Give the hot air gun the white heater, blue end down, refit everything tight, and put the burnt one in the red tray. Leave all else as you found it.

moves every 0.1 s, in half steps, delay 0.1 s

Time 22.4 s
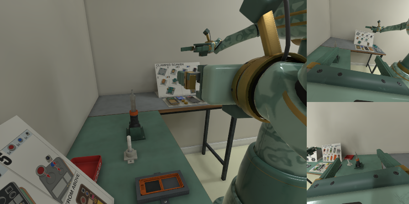C519 R547499455412507454454500589111e656462458 L527511325495507600600502505110e584461288

hold
B502499501
B506496502
B512493504
B519490505
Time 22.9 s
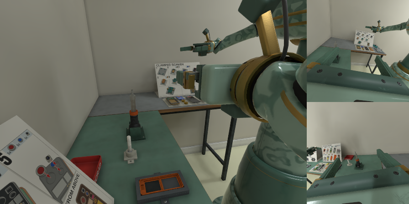C519 R543499456412507453453500588111e653462460 L525511326494507600600502506110e582461289

B524487507
B528484509
B531482510
B533482510
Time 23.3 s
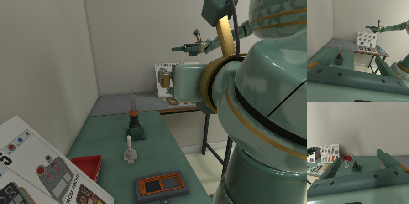C519 R531499460413507451451500587111e640462467 L515511330492507599600502508110e573461295

B532482510
B531482509
B529484509
B525486508
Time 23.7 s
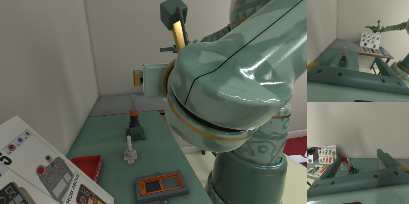C519 R515499466414507449449500586111e624462475 L503511335489507599599502511110e562461301

B519489506
B513492504
B507496502
hold
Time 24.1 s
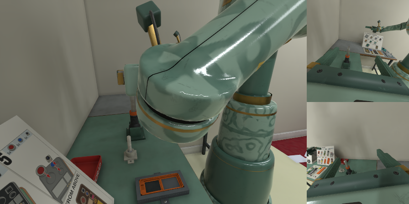C519 R508499468415507447447500585111e617462479 L498511338488507599599502512110e557461304

hold
hold
hold
R499500501
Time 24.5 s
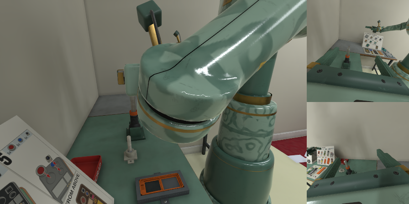C519 R508499468415507448447500585111e617462479 L498511337488507599599502512110e557461304

hold
hold
hold
L500500500499500501500
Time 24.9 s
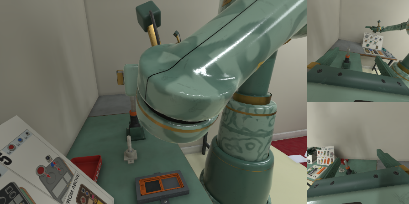C519 R508499468415507448447500585111e617462479 L498511337488507599599502512110e557461304

L500504506496504504500
L501508510490508512500
L499514517482514519500
L501522521475522529500
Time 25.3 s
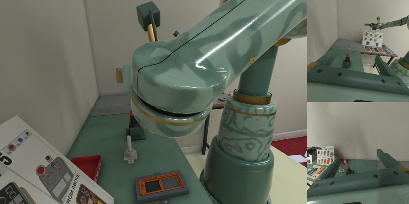C519 R508499468415507448447500585111e617462479 L498513339493513599599511506110e556461305

L499526525469528537500
L499532528463534545500e494498505
L496536528460544554500e491496505
L492540524456552562500e486496508
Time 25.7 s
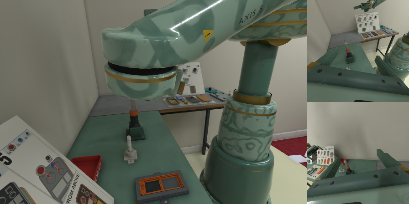C519 R508499468415507448447500585111e617462479 L498519345508538592589539476110e554460306

L489542521456562570500e488496511
L484542515454572577500e490496512
L478542509454584583500e491496511
L471538507454596586500e491496511
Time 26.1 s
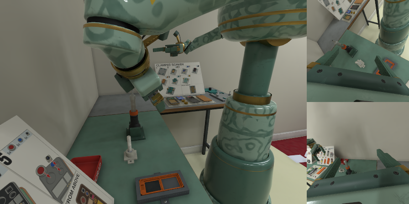C519 R508499468415507448447500585111e617462479 L494530349519577561522557421110e551459309

L461528508455606587500e491496511
L450516514455616587500e493498510
L447506519456624585500e494498508
L452500522452630577500
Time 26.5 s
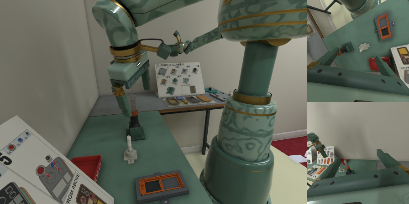C519 R508499468415507448447500585111e617462479 L485533351502596527436522426110e549459311

L465496524448634570500
L475490532447636563500
L481484545444636557500e509506498
L489478559444630554500e508508500
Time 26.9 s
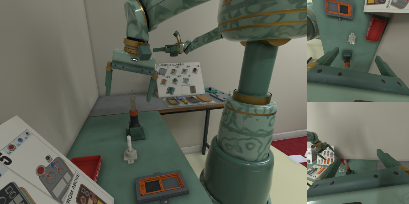C519 R508499468415507448447500585111e617462479 L479531358468595503407468516110e549459311

L503474574446624550500e510506499
L514470580449616547500e507504496
L525470583454606545500e507502496
L535472582457596542500e507502496
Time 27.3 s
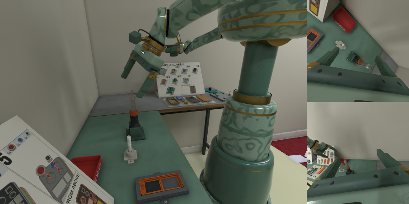C519 R508499468415507448447500585111e617462479 L481525375440580510468466588110e551460311

L541474577462584538500e506502497
L544478568467572535500e504504496
L542480557473562530500e504502496
L538484544479548525500e504500496
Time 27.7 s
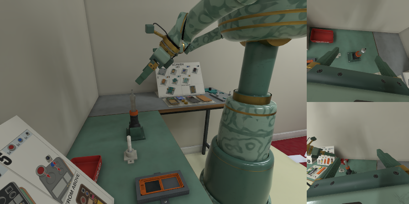C519 R508499468415507448447500585111e617462479 L491520391431566528531492595110e552460310

L530488532487534518500e503500497
L520492522491522511500e501502499
L509496510
hold
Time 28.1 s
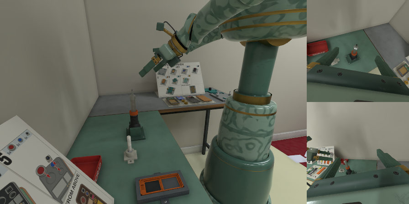C519 R508499468415507448447500585111e617462479 L495519395430563534544500590110e552461310

L500500500501500501500
hold
R500500500500500500460 L500500497500500500460
R493504495496502493460 L497508497500500500460
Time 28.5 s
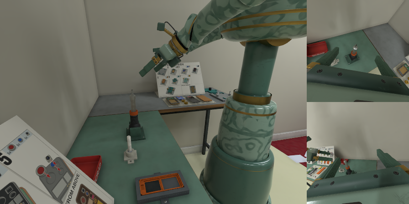C519 R508499468415507448447500585099e617462479 L495519394430563534544500590102e552461310

R482512489492504483460 L492520497500500500460
R460526480483510464485 L485540498501500499488
R438544468471516442500 L476562495
R432546465468520439500 L476558495
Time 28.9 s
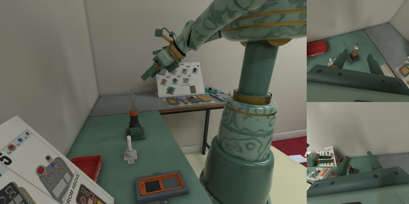C519 R500504463416522451456523587055e612461484 L491527394430563534544500590059e552461313

R440540471474522448500e423468585 L485538495
R452532474478520455500 L493522498
R459530473479520457500 L497516497
R460530477482522460500 L499510499
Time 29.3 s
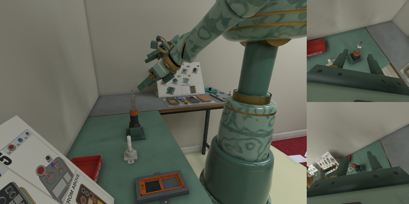C519 R489512457420541457481550584055e593454500 L489533393430563534544499590059e552462317

R462530486483524461500e371436551
R464532490485524463500
R465534483485524463500
R453538475482532454500
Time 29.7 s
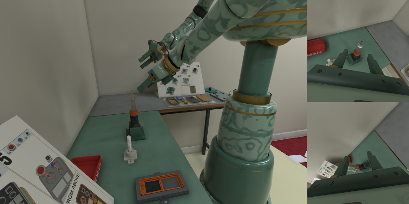C519 R480518453426557465510562578055e569444506 L489534393430563534544499590059e552462317

R442546467480544445500
R445540472482542451500
R463528477487530466500e429488459
R483512488494516481500e466496477
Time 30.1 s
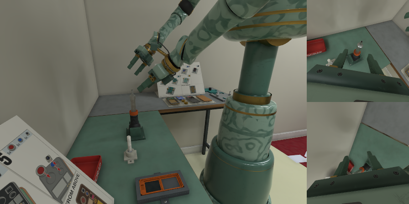C519 R469526448438575475549561562055e548440498 L488534393430563534544499590059e552462317

hold
hold
hold
hold
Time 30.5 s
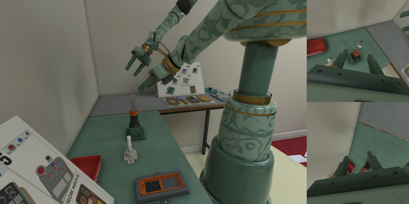C519 R469527448440576476552560560055e546440497 L489534393430563534544499590059e552462317

hold
hold
R501500499
hold
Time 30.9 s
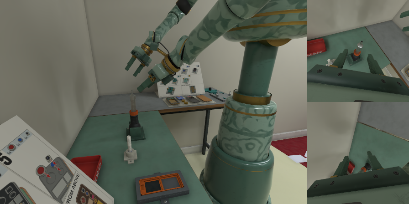C519 R469527447440576476552560560055e546440497 L489534393430563534544499590059e552462317

hold
hold
R501498499 L500498500
hold
R500498500e498502504 Le496504496
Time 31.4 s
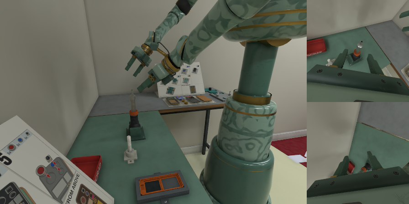C519 R469527447440576476552560560055e546440497 L489533393430563534544499590059e552462317

R500498500e498504507
Re500506508
Re500506508 Le495512491
Re500506508 L500498500e496514490
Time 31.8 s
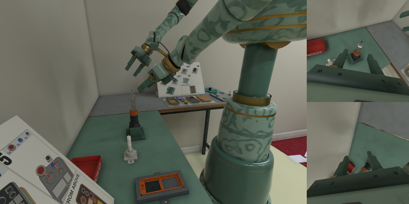C519 R469527447440576476552560560055e546441498 L489533393430563534544499590059e551464315

Re500508511 Le495518488
R500498500e500510511 Le495520488
Re499512514 Le493522487
Re499512514 Le493524487
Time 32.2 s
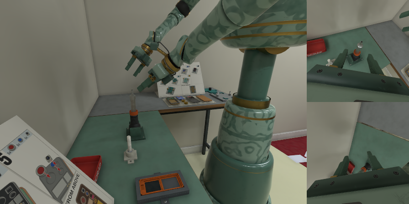C519 R469526447440576476552560560055e546443501 L489533393430563534544499590059e550468313

Re499514514 L500498500e494528484
Re499516514 Le492528486
R500498500e499516514 Le492530486
Re499518514 Le493532487
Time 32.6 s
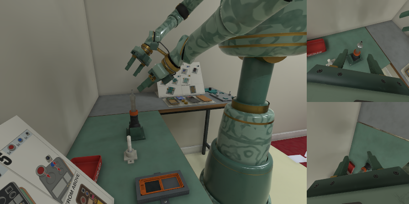C519 R469526447440576476552560560055e546446504 L489533393430563534544499590059e549474310

Re501518516 Le493534487
Re499520514 Le492534488
Re499520514 Le491534490
Re501520513 Le491534490
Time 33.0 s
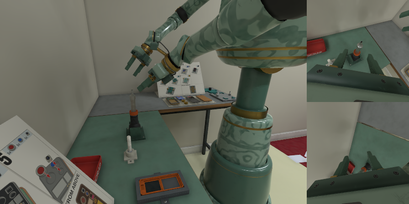C519 R469526447440576476553560560055e546450507 L489533393430563534544500590059e547481307

Re501520513 Le492534491
Re501520513 L497498500e490534493
Re501522513 Le490534493
Re501522510 Le490536493
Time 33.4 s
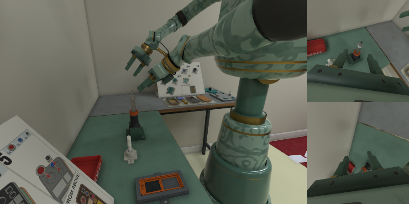C519 R469526447440576476552560560055e547455509 L489533393430563535544499590059e545488305

Re501522510 Le490536495
Re501522510 Le490536495
Re501524510 Le489536497
Re501524510 Le489538497
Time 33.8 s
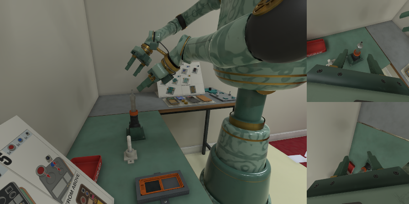C519 R469526447440576476553560560055e547459512 L489533393430563534544499590059e543496303

Re500526508 Le489538500
Re500526508 Le489538500
Re500526508 Le487538501
Re500526508 Le486540502
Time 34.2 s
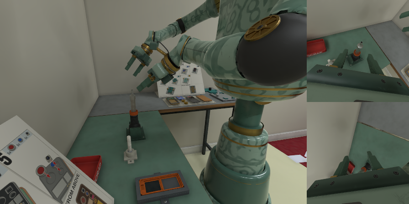C519 R469526447440576476553560560055e547465514 L489533393430563535544500590059e541504303

Re500528508 Le487540504
Re498526507 Le486540505
Re498528507 Le484540506
Re498528507 Le486540508
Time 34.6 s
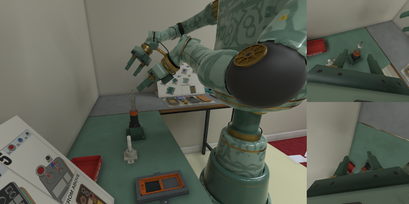C519 R469526447440576476552560560055e547470515 L489533393430563535544499590059e538512304

Re498524504 Le487536509
R499500499e497520503 L500500500e488530508
Re497520503 L500502500e490526507
Re499518501 Le490522507
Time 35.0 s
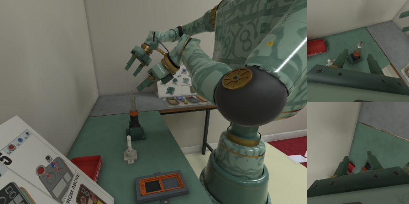C519 R469526447440576476552560560055e547475516 L489533393430563535544499590059e535519305

Re499516501 Le490520507
Re499514501 Le493518507
Re499512501 Le494516505
hold
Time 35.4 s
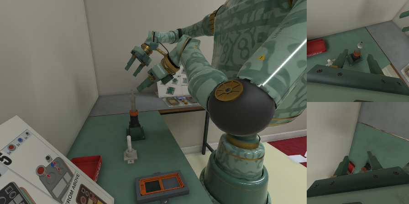C519 R469526447440576476553560560055e547478517 L489533393430563534544500590059e533523306

R501502499e499506501 Le496510504
Re499504501
hold
L500500500
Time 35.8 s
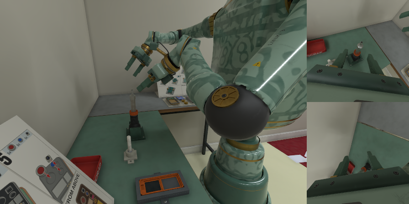C519 R469527447440576476553560560055e547478517 L489533393430563535544500590059e533524307

hold
hold
hold
L493508504500500500487
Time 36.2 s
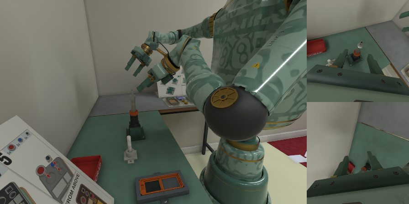C519 R469527447440576476553560560055e547478517 L489533393430563535544500590059e533524306

L484514512
L472524523
L462534530
L458538531499500501500
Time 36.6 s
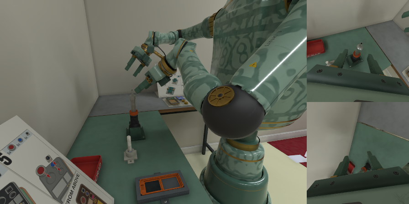C519 R469527447440576476553560560055e547478517 L484537396430563534544500590059e531524310

L461534528
L469528523500500500500
L475522515
L484514509
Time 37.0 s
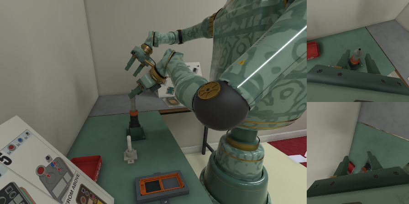C519 R469527447440576476553560560055e547478517 L476545402430563533544500590046e529523314

L490510504
L496504501
hold
hold
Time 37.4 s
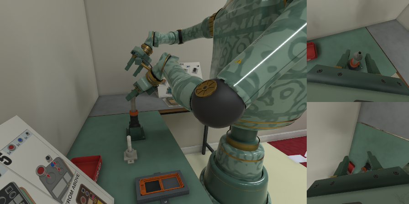C519 R469527447440576476553560560055e547478517 L474546403430563534544500590046e529523314

L501500501500500500460
L501500501500500500460
L501500499500500500468
L501500499
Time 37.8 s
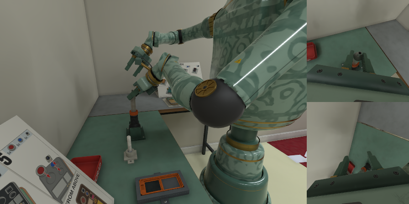C519 R469527447440576476553560560055e547478517 L474546403430563534544500590025e529523315

hold
R500500497500504497500 L500496500
R500500494499510496500 L500490500
R502502487496520493500 L500480500
R504504483493528490500 L503468500
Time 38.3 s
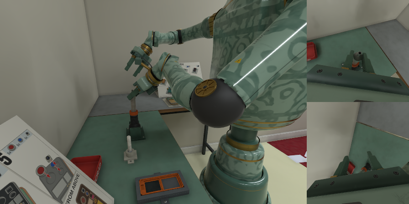C519 R469527447441577478557560557055e544479516 L474546403431564533544500590025e528523315

R506504480491534487500 L512462495
R505506479492536486500 L522474488
R502506479492536486500 L536492477
R502504479492536486500 L549514468
